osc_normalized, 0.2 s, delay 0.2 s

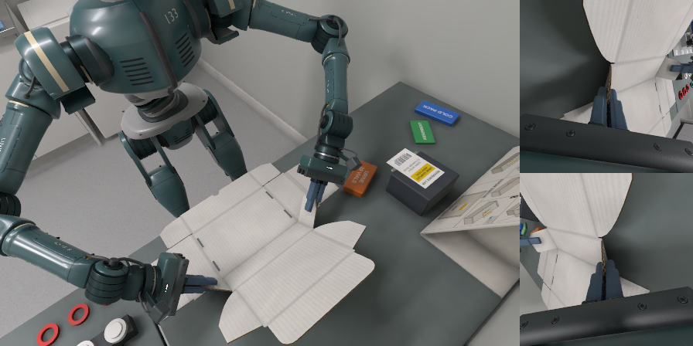R 539 -192 56, 29 68 -67, 44 -72 -53, 2. L 539 108 58, 31 -67 -67, -44 -73 53, 2. Base. Camera 832 -184 701, -56 31 -77, 60 79 -11

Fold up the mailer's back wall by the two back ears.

[-0.021, -0.028, -0.015, 0.051, -0.225, 0.263, 1.00, -0.025, 0.019, -0.019, -0.029, -0.228, -0.260, 1.00, 0.000, 0.000, 0.000]
